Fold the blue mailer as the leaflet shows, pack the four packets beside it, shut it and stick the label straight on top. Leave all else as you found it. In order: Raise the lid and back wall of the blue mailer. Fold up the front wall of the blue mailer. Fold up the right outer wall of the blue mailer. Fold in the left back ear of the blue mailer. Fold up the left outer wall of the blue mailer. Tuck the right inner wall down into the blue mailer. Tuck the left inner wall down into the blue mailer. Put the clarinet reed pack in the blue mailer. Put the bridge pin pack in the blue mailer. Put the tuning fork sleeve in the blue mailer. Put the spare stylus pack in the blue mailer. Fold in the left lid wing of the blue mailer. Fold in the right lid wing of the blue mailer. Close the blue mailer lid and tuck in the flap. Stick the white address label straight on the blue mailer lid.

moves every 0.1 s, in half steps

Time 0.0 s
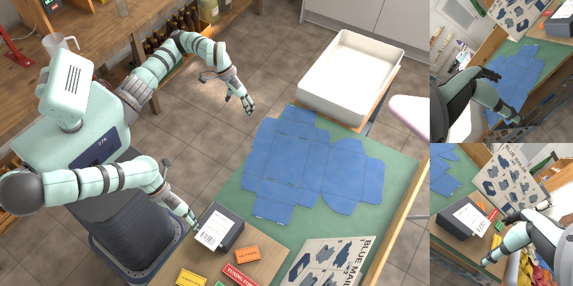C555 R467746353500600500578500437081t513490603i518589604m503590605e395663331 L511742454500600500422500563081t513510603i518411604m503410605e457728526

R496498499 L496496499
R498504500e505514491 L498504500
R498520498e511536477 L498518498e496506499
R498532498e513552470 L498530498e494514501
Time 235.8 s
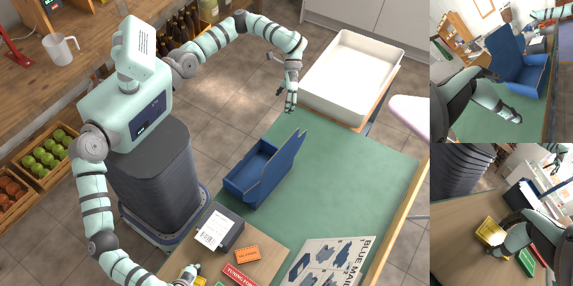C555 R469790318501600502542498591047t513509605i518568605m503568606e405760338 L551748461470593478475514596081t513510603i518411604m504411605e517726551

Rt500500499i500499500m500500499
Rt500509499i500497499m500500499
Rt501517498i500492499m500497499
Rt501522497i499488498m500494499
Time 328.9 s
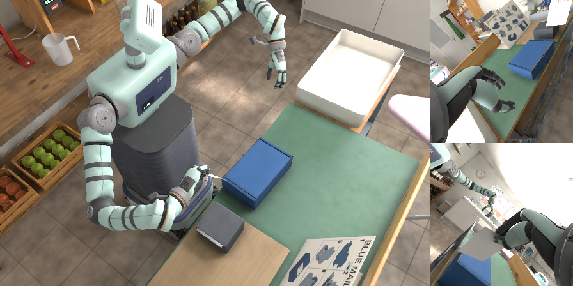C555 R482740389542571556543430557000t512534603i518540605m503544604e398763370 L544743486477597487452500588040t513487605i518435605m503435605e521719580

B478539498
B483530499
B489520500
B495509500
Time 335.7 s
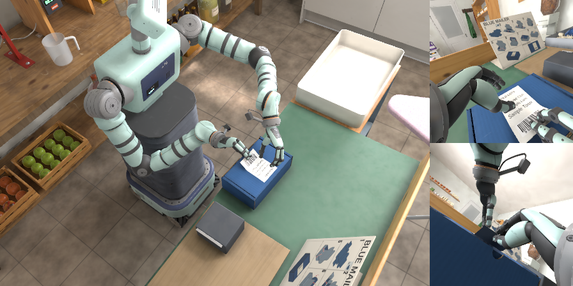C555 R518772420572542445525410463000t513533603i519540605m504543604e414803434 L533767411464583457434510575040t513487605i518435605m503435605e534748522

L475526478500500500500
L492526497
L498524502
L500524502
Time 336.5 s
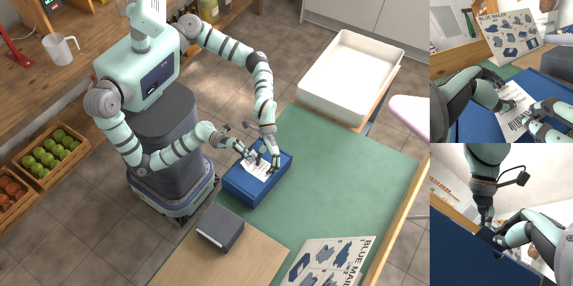C555 R518772420572542444525410464000t513533603i519540605m504543604e414803433 L531774410464582456434511575039t516486604i518435605m505433604e531753520

L498520498t496501500
Lt495501500m498502501
Lt494501500m498502502
hold
Rt502508497i498493497m500498499 Lt493501500m497502502
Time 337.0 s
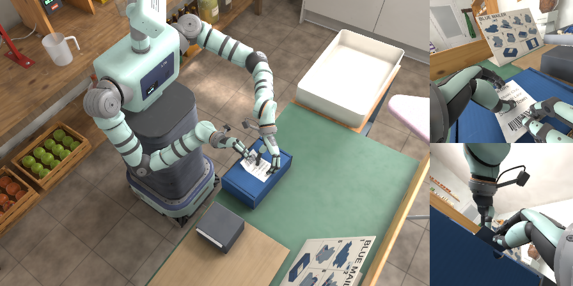C555 R518772420572542444525410464000t513533603i519540605m504543604e414803433 L531774410464582456434511575040t516487604i518435605m505434605e531753520

R498492502t500499500i500499500m500499500e503496490
R500490502i500501500m500501500e506494485 Lt492501500m497502502
Rt500499500i501502500m500502500e508494487 Lm497502502
R500492502500502500500t501499500i501503500m500503500 Lt492500500m497502502
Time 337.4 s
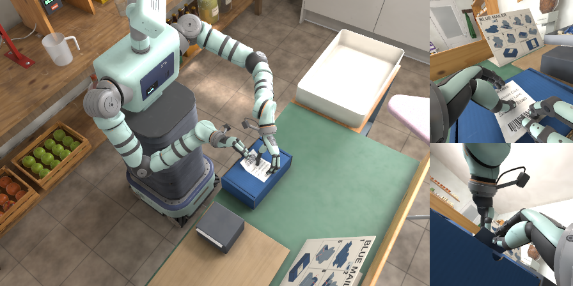C555 R518771420572542444525410464000t512529604i518540605m504543604e415802431 L531774410464582455434512574040t515487604i518435605m504434605e531753520

R500490502t501499499i501507501m500504500 Lt491500500m497502502
Rt501493499i501516501m500510500 Lm497502502
Rt502493499i500514501m500509501
R500496500t502494500i499513500m500507501 Lt491500499m497502501
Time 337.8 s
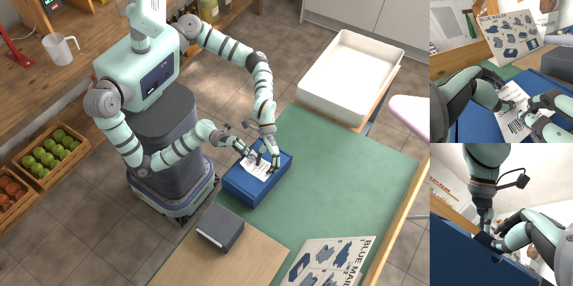C555 R518770421571542444524410464016t511522604i519550606m503552605e416802431 L531774409464582455434512574040t514487605i518435605m504434605e531753520

Rt503496500i499505499
Lt491501499
Rt503499500m500501500
R497498504t503500500 Lt491501499
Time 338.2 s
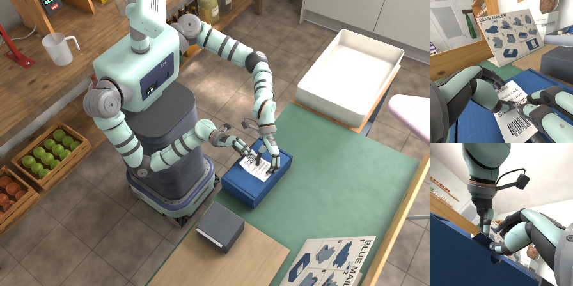C555 R518770421571542444524410464024t512518604i518555605m503555605e416802431 L531774409464582455434512574040t514487604i518435605m503434605e531753520

R493500507t503501500
R488498512t503502500 Lt490500500
R485496516t502503500
R483496518t502504500e491504503
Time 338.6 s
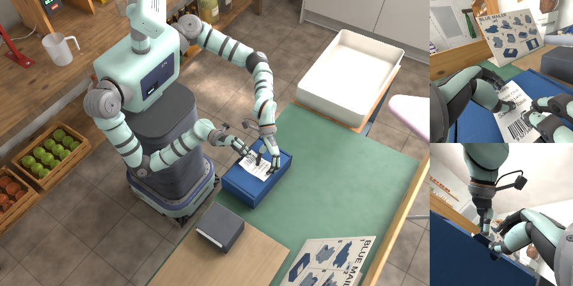C555 R516771422571542444524410464025t513518605i518555605m503555605e414802432 L531774409464582455434511574039t513487605i518435605m503436605e531753520

R481496517t501505500e490504502
R484496514e491504505 Lt491498499m498498502
Rt499502500
Rt498502500 Lm499499502
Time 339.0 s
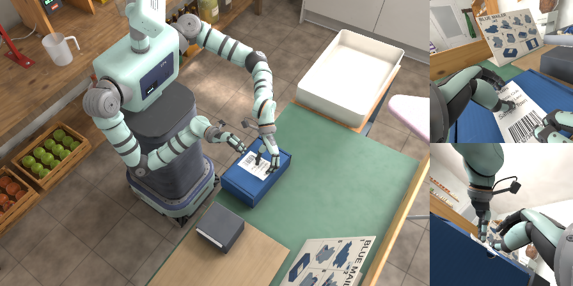C555 R513770425571542444524410464020t514522605i518555605m503555605e412803433 L531774410464582456434511574039t513487605i518435605m503436605e531753519

Lm499498502
Lt491499498
Lm499497502
Lm499496502
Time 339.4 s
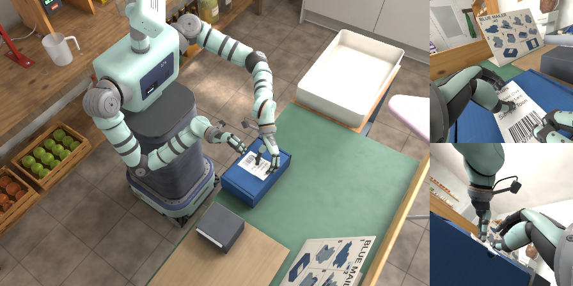C555 R513770425571542444524410464019t513524605i518555605m503555605e413803433 L531774410464582455434511574039t513487604i518435605m503437605e531753519

R503502496
R505502495 Lm498495502
hold
Lm498495503
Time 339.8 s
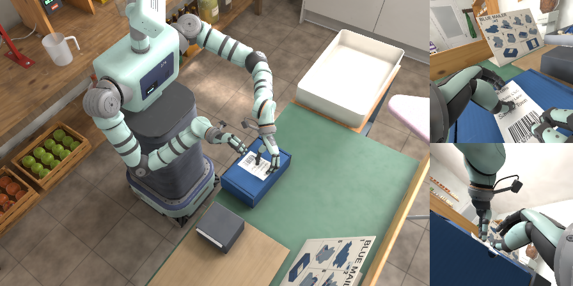C555 R514771424571542444524410464019t513524605i518555605m503555605e413803433 L531774410464582455434511574039t513487604i518435605m503436604e531753519

R500500498 Lt490499500
R498500498 Lm498495503
R476492496 L500514498m498494503
R442480495 L500502498
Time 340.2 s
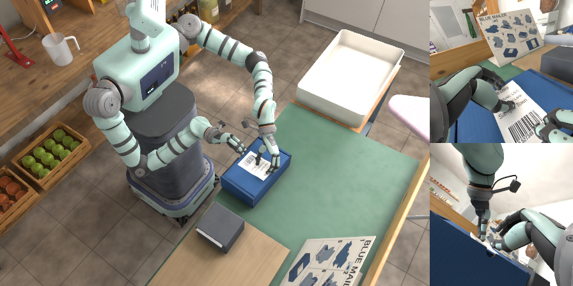C555 R512770424571542444524410464019t513524605i518555605m503555605e411803432 L531774410464582456434511574038t512486605i518435605m503436605e531753519

R433476472 L500490498
R442476443e446494457 L500480500m499494501
R448474431e449484448 L489472508t501500500m501498500
R450470432e451482450 L475474520t507501501m502503498
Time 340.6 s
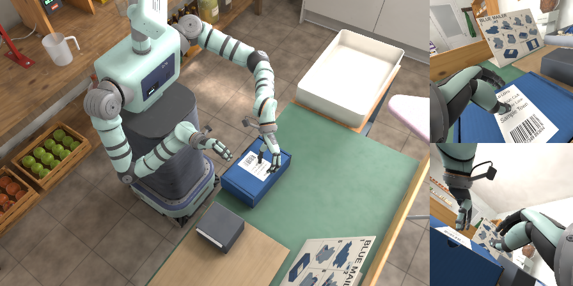C555 R499765413571542444525410463019t513524605i518555605m503555605e399803425 L531771410464582457434510574041t504486604i518435605m502430607e532751520

R451464434e457480453 L468482525497500493500t508501501m502504498
R455456435e464476454 L470490524492498485500t506500500
R457450437e469472453 L471496520491498480500t503500500
R459450437e466468454 L473498518489500478500m500501500
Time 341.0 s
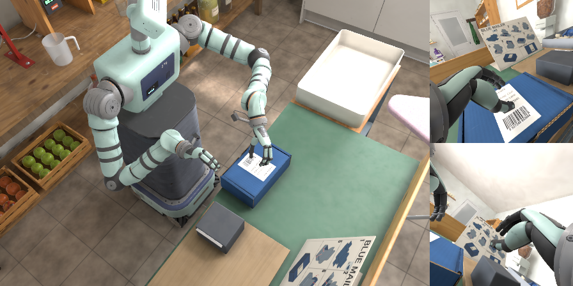C555 R489756399571542444525410463019t513524605i518555605m503555605e390797414 L525768414473583452435520573040t512486604i518435605m504434605e533753524

R470464457e476476468 L480508513492500485500
R486484486e492492489 L491520505
L498530502
L500530502
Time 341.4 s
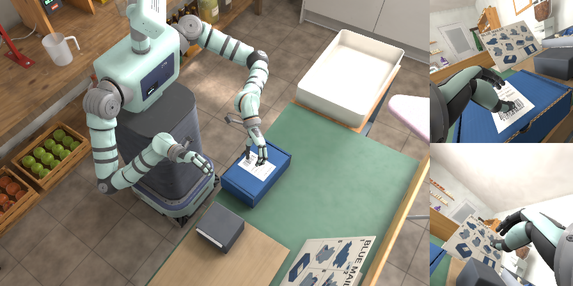C555 R485752393571542444524410463019t513524605i518555605m503555605e387794410 L522772416478583449436527572040t512487605i518435605m504434605e532757526

L499522504
hold
R500500498 L500498498
L501482496t497505500
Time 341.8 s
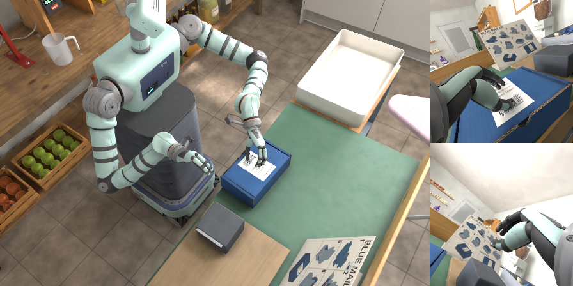C555 R485752393571542444524410463019t513524605i518555605m503555605e387794410 L522774416478583449436527572037t515484604i518435605m504435605e532758527

L500468498t497505500
L498460502t499502500
L497468504t500499500
L497484504
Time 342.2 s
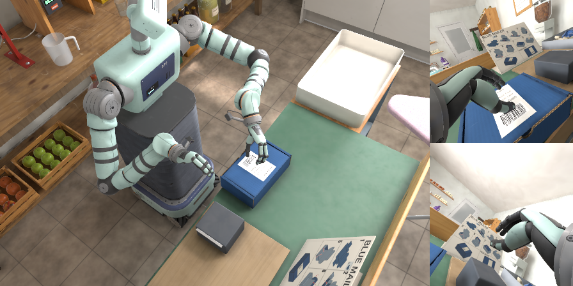C555 R485752393571542444524410463019t513524605i518555605m503555605e387794410 L523767416478583449436527572041t512488604i518435605m504435605e533755526

hold
hold
hold
hold
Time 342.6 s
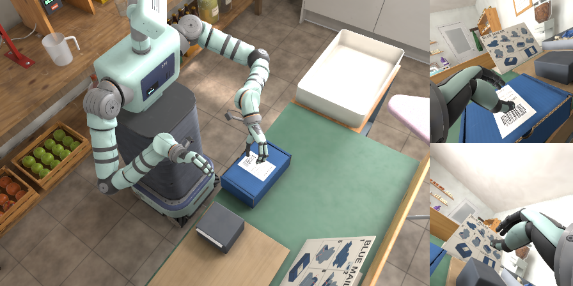C555 R485752393571542444524410463019t513524605i518555605m503555605e387794410 L522767416478583449436527572039t512487604i518435605m504435605e533755526

hold
R497496506
R497496506
hold
hold
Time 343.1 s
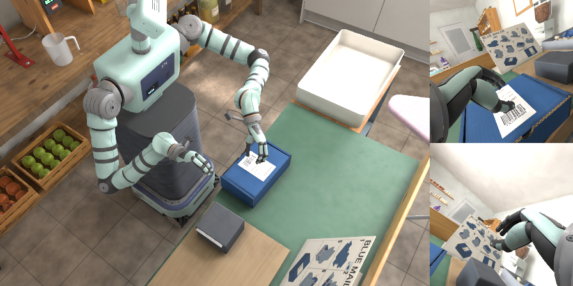C555 R485752393571542444524410463019t513524605i518555605m503555605e387795410 L522767416478583449436527572039t512487604i518435605m504435605e533755526

L527500480
L553502455
L563502447
L560502450
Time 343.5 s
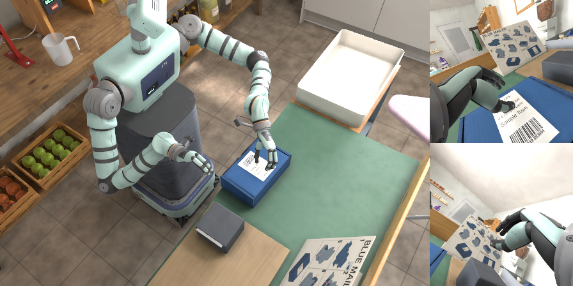C555 R485752393571542444524410463019t513524605i518555605m503555605e387795410 L532768408478584450436526572039t512487604i518435605m504435605e532752520

L537510471
L511520494
L502526502
L500524502
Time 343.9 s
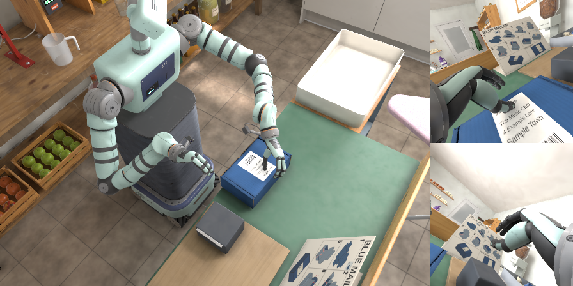C555 R485752393571542444524410463019t513524605i518555605m503555605e387795410 L537773404478584450436527572039t513487604i518435605m504435605e530753516

L498514502
L498512500
R500500498 Lt498504501
Lt497504501
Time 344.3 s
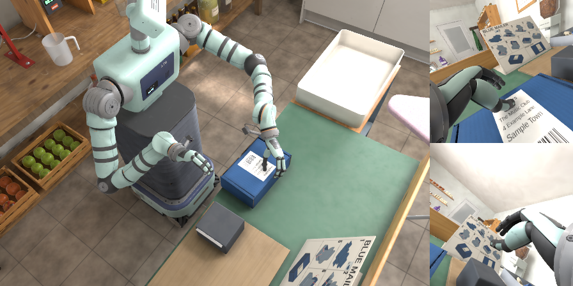C555 R485751394571542444524410464019t513524605i518555605m503555605e387795410 L537773404478583449436527572037t515484604i518435605m504435605e530754517

Lt496505501
L498510498
Rt500497500i500503500m500503500 L498504498t495508501i500498500m500498500
Rt500491500i500509500m500508500 L499474504t494516500i500492500m500492500e508482503
Rt500486500i500514500m500513500 L500442516502500498500t494524499i500487500m500487500
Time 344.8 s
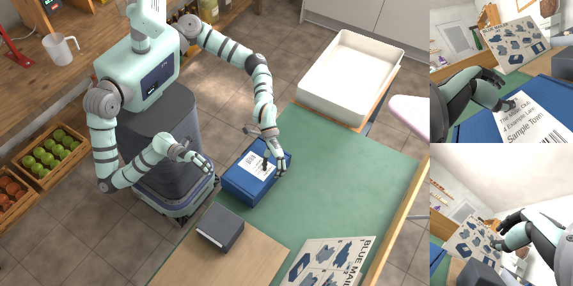C555 R485752393571542444524410463025t513521605i518558605m503558605e387795410 L537772404478584450436526572045t512490605i518432605m504432605e531752517

Rt500483500i500517500m500516500 L501434547508500499500t499520498i500483500m500483500
Rt500482500i500517500m500518500 L501446577512502502500t502514498i500486500m500483500
Rt500482499i500518500m500518500 L503456589514504502500t503506499i500490499
Rt500484499i500513500m500516500 L504460592518504503500i500495499
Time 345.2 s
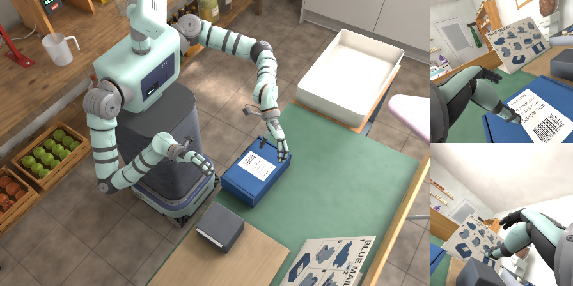C555 R484751393571542444524410463067t512500605i518580606m503579606e387795410 L538760418477587456437521575081t512510603i518413605m504412606e536744527

Rt500489498i500509498 L505460588518502503500
L505460588518502503500
L505462588520504503500
L503460587518504505500
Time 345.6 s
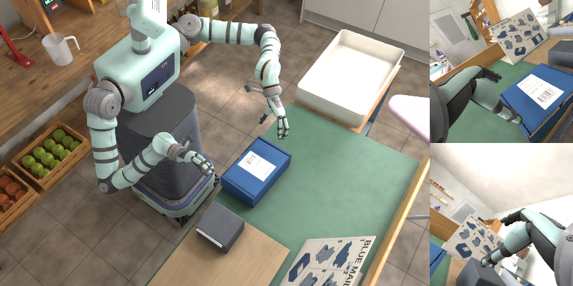C555 R485752393571542444524410463081t512490603i518586605m503589605e387795410 L539752438476592468437510577081t513511603i518412605m504411605e540735542

L503460589518504505500
L504462583518504503500
L502476551512502502500
hold
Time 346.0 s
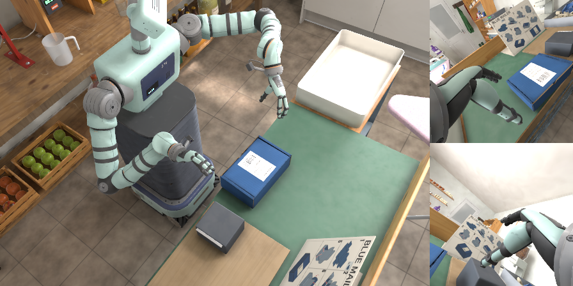C555 R485751394571542444524410464081t512489603i518586605m503589605e387795410 L540746454473594478439501579081t513511603i518412605m504411605e540727553

L500496502
hold
hold
hold
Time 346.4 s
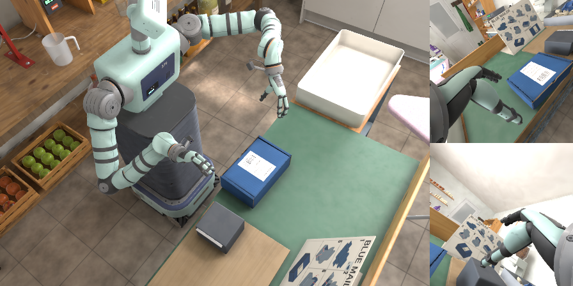C555 R485752393571542444524410463081t512489603i518586605m503589605e387795410 L540746454473594479439500579081t513511603i518412605m504411605e540727553

hold
hold
hold
hold
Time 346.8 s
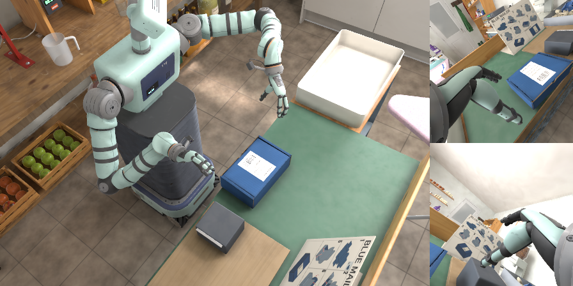C555 R485752393571542444524410463081t512489603i518586605m503589605e387795410 L540746454473594479439500579081t513511603i518412605m504411605e540727553

hold
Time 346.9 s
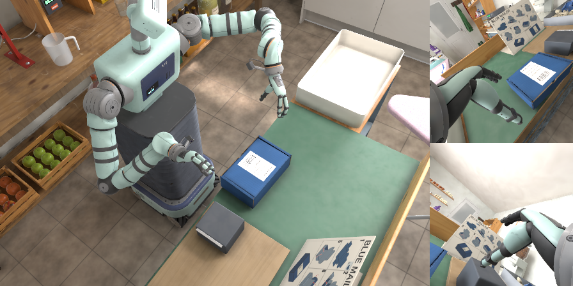C555 R485752393571542444524410463081t512489603i518586605m503589605e387795410 L540746454473594479439500579081t513511603i518412605m504411605e540727553

hold
hold
hold
hold
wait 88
done
